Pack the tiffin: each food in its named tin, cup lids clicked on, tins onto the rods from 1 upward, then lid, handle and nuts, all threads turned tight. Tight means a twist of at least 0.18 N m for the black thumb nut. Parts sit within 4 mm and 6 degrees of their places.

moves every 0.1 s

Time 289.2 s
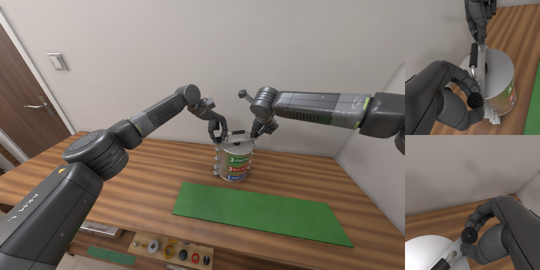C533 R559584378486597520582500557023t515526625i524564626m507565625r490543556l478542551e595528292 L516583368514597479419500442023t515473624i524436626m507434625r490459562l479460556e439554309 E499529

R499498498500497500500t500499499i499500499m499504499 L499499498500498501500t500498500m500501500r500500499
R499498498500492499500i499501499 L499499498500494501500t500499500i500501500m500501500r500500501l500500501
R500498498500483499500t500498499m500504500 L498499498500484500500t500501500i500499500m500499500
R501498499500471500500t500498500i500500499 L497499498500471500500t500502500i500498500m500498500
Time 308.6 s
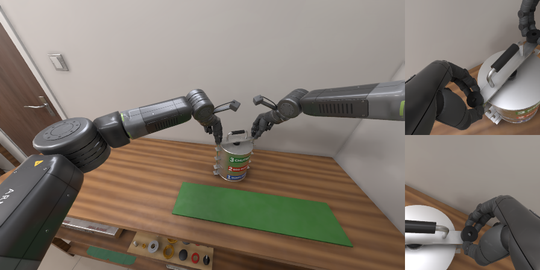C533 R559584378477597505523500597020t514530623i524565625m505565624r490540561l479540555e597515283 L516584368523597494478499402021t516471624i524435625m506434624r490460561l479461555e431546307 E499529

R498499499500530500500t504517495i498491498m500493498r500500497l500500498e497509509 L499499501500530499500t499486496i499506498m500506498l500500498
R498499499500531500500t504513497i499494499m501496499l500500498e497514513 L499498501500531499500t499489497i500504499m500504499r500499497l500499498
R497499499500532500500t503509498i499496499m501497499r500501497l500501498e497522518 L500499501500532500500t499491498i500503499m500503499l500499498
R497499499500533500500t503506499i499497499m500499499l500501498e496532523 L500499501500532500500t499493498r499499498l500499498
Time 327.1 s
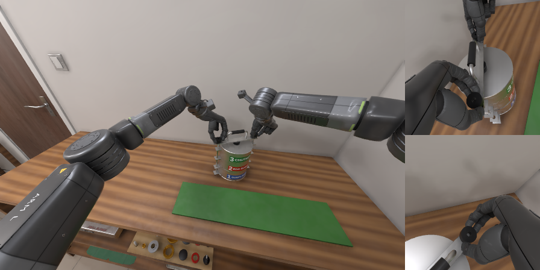C533 R559584378486597520583500556022t515528624i523566625m506564625r490543555l478542551e595530293 L516584369513597480418499442023t516473624i524435625m506435626r489457556l478458551e439554309 E499529

Rr500499501 Li500501500r500501502
Rt503506499r500499501l501500501 Ll501501502
hold
R499499499
hold
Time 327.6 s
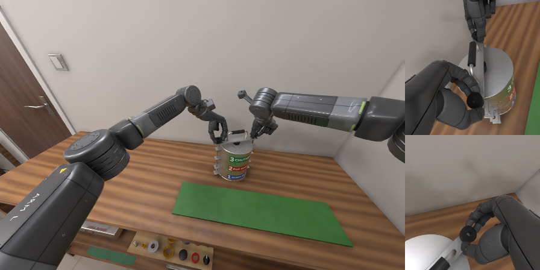C533 R559585378486597520582500557023t515528624i523567625m506565624r490542557l478542552e596530293 L516584369513597480418499442023t516473625i524435625m506435626r490458558l478459553e439554309 E499529

hold
hold
R499498500500495500500m500498500 L498499500499495500500r500500501
R499498501500488500500t501502500i500499500m500499500 L498499499499488500500t499498500i500501500m500501500
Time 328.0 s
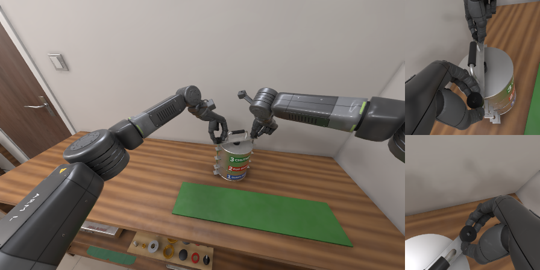C533 R559585378485597519581500559023t515528624i523567625m506565624r490542557l478542552e596531293 L517584369514597480420499440023t516473625i524435625m506435626r490458558l478459553e439554309 E499529

R499498502500476500500t500499500i500501500m500501500 L497499499500475500500t500501500i500499500m500499500r500500499
R499498502500465500500e523503484 L497499499500464500500m500499500r500500499
R500498501501460500500t500499500i500502500m500502500e520495482 L498499497500460500500t501502500i500498500m500498500
R500498500501460500500t500499500i500502500m500502500e515495485 L499499496500460500500t501502500i500498500m500497500
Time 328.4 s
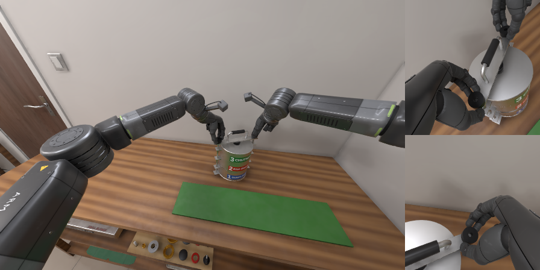C533 R559584379478597511546501589026t516526625i523568625m506566625r490542557l478542552e604531286 L516585369521597488455499411027t515475625i524434625m506433626r490458558l479459553e431549308 E499529

R501498500500461500500i500501500 L499499496500461500500t500503500i500497500m500497500e506495500
R501499500500461500500i500499500 L499499497500461500500t500501500m500497500r500500502l500500502e515502502
R500500501500462500500 L500499498500461499500r500501505l500502503
R499499501501462500500t499498500m500501500r500500502l500499501 L500498498500461500500t499500500l501502503
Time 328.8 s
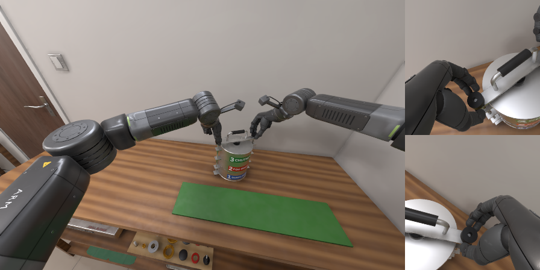C533 R559584379476597497491501600028t516525625i523568625m506568625r490542557l478542552e609536285 L516585369524597502511499401032t516477625i524431625m506430626r490459560l478460555e435547308 E499529

R499499500500461500500r500498503l500498502e488511514 L499499497500462500500m500500499r500501504l501501503
R498499499500461500500i500501500r500499504l500499504e477498518 L499498497500462500500r500501503
R496498499501461500500r500499504l501499504e467495524 L499499497499461500500t500499500r500500502l500500502
R496497499501470500500r500500502l501500502e468496520 L500498497500469500500r500500502
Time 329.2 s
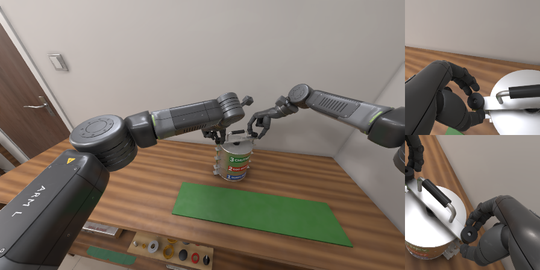C533 R559585379481597484439501579030t515524625i524569625m506569625r490541561l478540556e600538293 L516584369520597515563499422032t515477625i524431625m506430625r490460565l479461558e450544307 E499529

R498497499501485500500r500500502l500500501e481499513 L500500497500485500500l500500501
R499497499501495500500m500501501r500500502l500500502 L499498498
R498499498
R498499498i500501501r500500502
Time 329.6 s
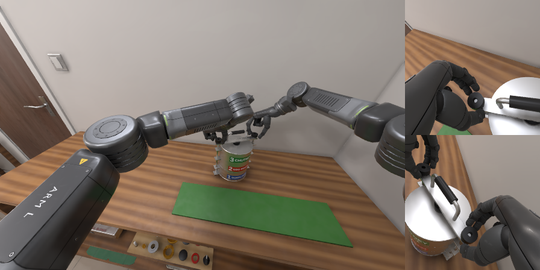C533 R559584379483597483428500570031t515524625i523569625m506570625r490541564l478540558e595538296 L516584368518597517573499431031t515476625i524431625m506430625r490460566l478461559e455544307 E499529

Rl500500501
R499499499500501500500t500504500i500498500m500497500r500499502l500499501 L499499499500501500500t500496499i500503500m500502500
R499499500500505500500t500505499m500498499 L499499499500505500500i500504500m500504500
R499499500500512500500t501517495i499491498m500492497r500500499l501500499 L499499500500511500500t500496500m500504500
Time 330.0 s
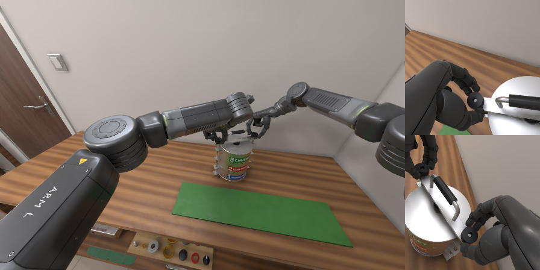C533 R559585379483597483430500572027t515526625i524568625m506568625r490540566l478539559e596537295 L516585368518597517571499429026t515474624i524433625m506432625r490460566l478461559e454544307 E499529

R499498498500526500500t500503500i500499500m500499500r500501500l501500500 L498499500500525500500t500496500i499501500m500501500e474500503
R499497498500538500500t501514497i500495499m500495499r500500499l501501499 L498499500500538500500t501487496i499505498m500504498r500500498l501499499
R498498497500539500500t503525492i499489497m500490497r500500497l500500498e503461478 L497499500500540500500t502478492i498510497m500508496r500500497l501500497
R498498498501534500500t504526490i498488496m499489495 L497499501500534499500t501481493i499509497r500500497l501500497
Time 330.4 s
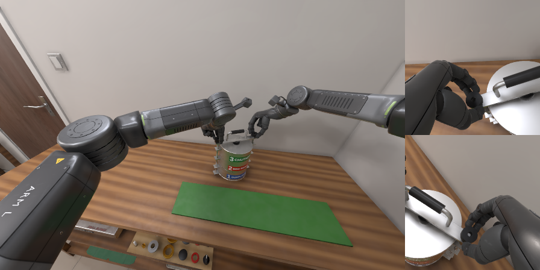C533 R559584379477597492470501595021t513529624i524566625m506565625r490540564l479539558e601525286 L516585369523597507531499405021t517470624i524435625m506433624r490460564l479461558e440545308 E499529

R499498498500530499500t505520493i498492497m499492497r500500497l501500498e484467491 L497498501500529499500t500481494i499510497m499509497r500500497l501500497
R499498498500528499500t505515495i499494498m500495498r500500497l501501498e488480495 L497498501500528499500t499481494i499510497r500500497
R498498499500528500500t504511497i499495499m500496499l501501498e494491497 L498498502500528500500r500500497l500500498e486504499
R498498499500529500500m500497499r500500497l500500498e498499501 L498498502500528500500t498482494i498509498m500507498r500500497l500500498
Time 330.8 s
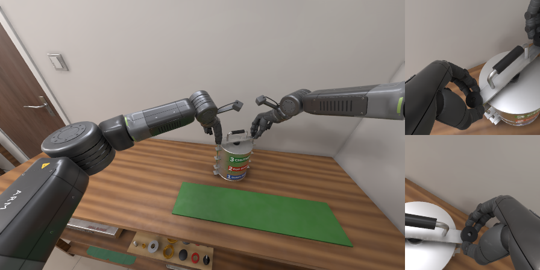C533 R559585379476597503513501599021t515529624i524566625m506565624r490540560l479540555e597515283 L517585369524597496488499401020t517471624i524436625m505434624r490460561l479461555e432548308 E499529

R498498499500529499500t502511497i499495499l500500498e498504505 L498498501500529499500t498483495i499507498l500500498
R498498499500530499500r500501497l500500498e498509508 L498498502500530499500t498485496i499506499m501505499r500499497l500499498e498507501
R497498499500531499500t502510498l500501498e497514512 L498498502500530499500t498487496i499505498
R498498499500532500500e497522517 L499498502500531500500t498488497i499504499m500504499l500499499
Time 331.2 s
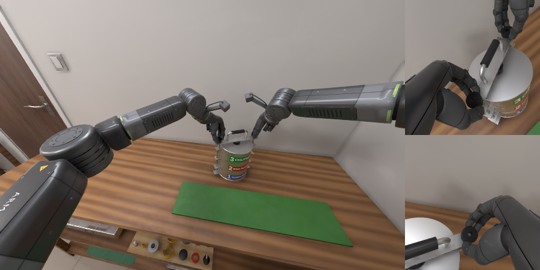C533 R559585379480597512554500584022t514529624i523566625m506565625r491541557l479540552e596518286 L517584369520597486447499415021t516471624i524436625m506434625r490459557l479460552e431551308 E499529

R498498500500533500500t504511497r499501499l500501499e496530521 L500498502500532500500t497490497i499503499m500503499r500499499l500499499
R498498500500530499500t504513497i499494499m500495499l500501499e495537523 L500498501500530499500t497491498m500502499
R499498500500518499500e497528516 L500498500500518499500t497492498i500502499r499499499l500499499
R500498500500507500500t505512497r500501499 Lr499499499
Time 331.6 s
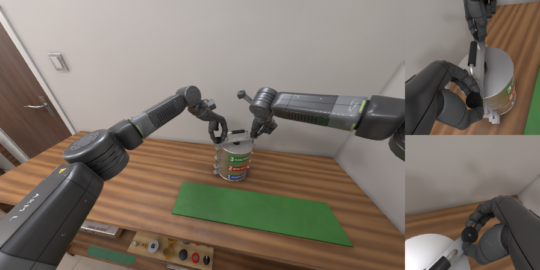C533 R559585379486597519581500558022t514528624i523566625m506565625r490542556l478542551e595531293 L517585369514597480419499442023t515472624i524436625m506434625r490458556l478459551e439554309 E499529

R500498499500502500500t505511498i500496499m500496499 Li500502500
Rt504509498i500497499m501498499 Lt499490497r500499500
Rt504507498i500498499r500500501l500500501 Lt499489497i499503499m500503499
R499498501500499500500t502504499i500499499m500499499 L499499500500499500500t499492498i499502499m500502499
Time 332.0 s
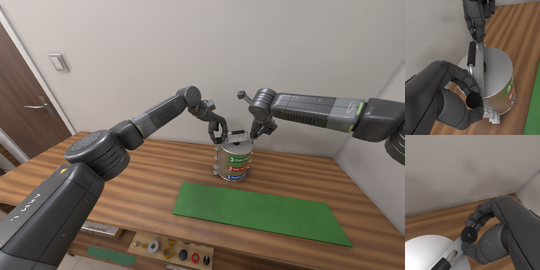C533 R559585379486597520582500557023t515528624i524566625m506565625r490542556l478542551e596531294 L517585369513597480418499442022t515472624i524436625m506434625r490457556l478458551e439555309 E499529

R499498501500495500500t501501500i500499500m499499500r499500500l501500500 L499499500500495500500t500498500i500501500m500501500
R500498500500488500500t500500501i500500501m499500500r500500499l500500499 L499498500500487500500t500501500i500499500m500499500
R500498500500475500500t500499500i500501500m500501500e518501488 L498498499500474500500t500501500i500498500m500498500r500501500
R501499501499464499500t500499500i500502500m500502500 L498499498500464500500t500501500i500497500m500497500
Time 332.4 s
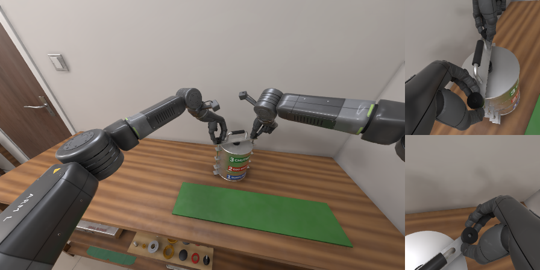C533 R559585379482597517569500572025t514526625i524566626m505566625r490542556l478542551e600531290 L516585369517597483432499427026t515474625i524434625m506433625r490457556l478458551e434553308 E499529

R501499500500460499500t500498499i500503500m500503500e521500483 L498499496500460499500t500502500i500497500
R501498500500460500500t500498499m500503500e515497486 L499499496500460499500m500499500
R501498500500460501500i500502500 L499499497500460500500r500500501l500500501e509497501
R500498501500461501500t500499500r500498502l500500502 L499499498500461500500i500499500r500500503l501502503
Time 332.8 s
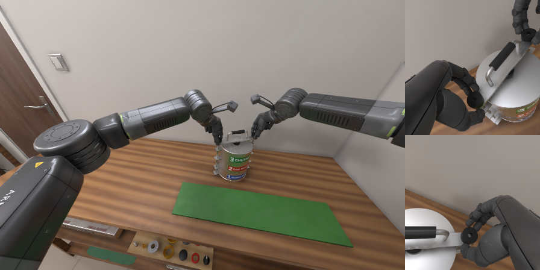C533 R559584379476597504517500599030t515524624i524569626m505569625r490542556l478542551e608533285 L516584369524597496484500401030t515476625i524432625m507431625r490458556l478458551e432548308 E499529

R500500502500462500500m501501500r500498506l500499504 L500500498499461500500r500501503l500501504
R499499501500462500500l501498506e496517510 L499498498500462500500r500501507l501502504
R499500500500462500500l501499503 L499499497500462500500l500501505
R497499499500461500500r500500502l500500502 L499498497500461500500
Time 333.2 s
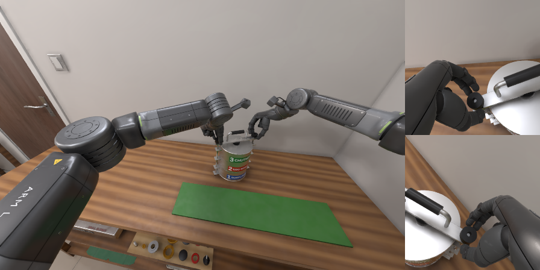C533 R560585379478597490462501592032t515523624i524570625m506570625r490540562l478540556e606540289 L516585369523597509539500408030t515476625i524431625m507431625r490459563l478461556e442545308 E499529

R497499499501461500500r500500502l500500502 L500499497500461500500r500500502l500500503
R497497499502471501500r500500502 L500499497500471500500
R497496498502487501500r500500502 L500500497500487500500r500501501l501500501
Rr500500502l501500501
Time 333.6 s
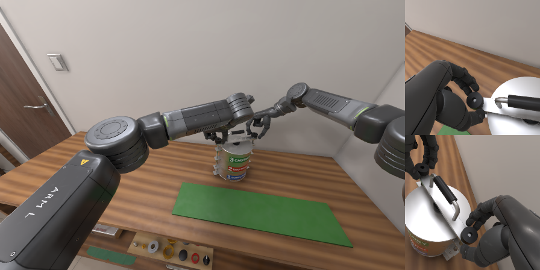C533 R559585379483597483429499570032t515523624i524570625m506570625r490540564l478540558e596538295 L516585369517597518573500431030t515476625i524431625m507431625r490460565l478461559e455545307 E499529

Rr500500502 Lr500500501
hold
Rl500499501 L499499499
R500499500t500503500i500496500m500497500 L499499500499501500500t500496500i500502501m500502501
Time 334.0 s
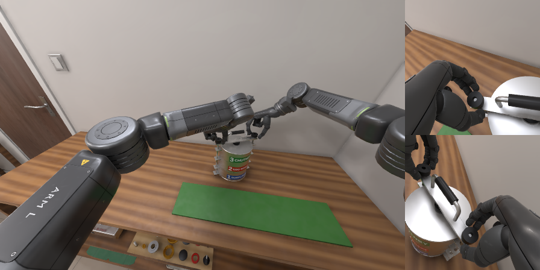C533 R559585379483597483429499570032t515523624i524570625m506570625r490540566l479540559e596538295 L516585369517597518573500431030t515476625i524431625m507431625r490460566l479461559e455545307 E499529

R500499501499505500500t500505500i500495500m500496500e498496499 L498499500499505500500i500504501m500504501
R499499501499513500500t500502500i500499500m500499500 L498498500500513500500t500494499i500502500m500502500e485497501
R499498499500527499500t501511498i499495499m500495499r500500499l500500499 L497498500500527500500t501482495i499509497m499508497r500500497l500500498
R499497498501539499500t502520494i499491497m500492497r500500497l501500497 L497498500500539499500t501488497i499504498m500505498
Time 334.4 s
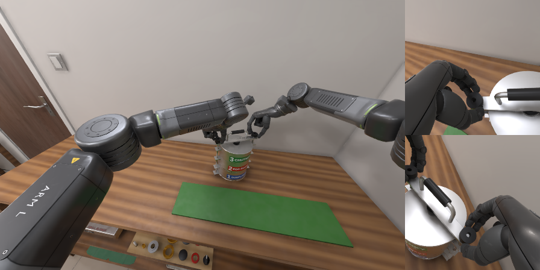C533 R559585380480597486445501584025t514526624i523566625m506566625r490540566l478539559e599533291 L516585369520597513556499417023t516472624i524435625m506434625r490460565l479461559e448544307 E499529

R498498497501539500500t503523493i499489497m499491497 L497499500500539499500t500488497i499504499m500505498r500500497l501500497
R497498498500533500500r500500497l501501497 L497498501500533499500t500487497i499505499m500506498r500500497e471508500
R498498499500528500500t506522493i498488496m500493497r500500497e485470492 L498498501500529499500t499487496r500500497l501499497
R498498499500527500500t507519494i498490497m500495498r500500497l500500498e489481495 L498499501500527499500r500500497
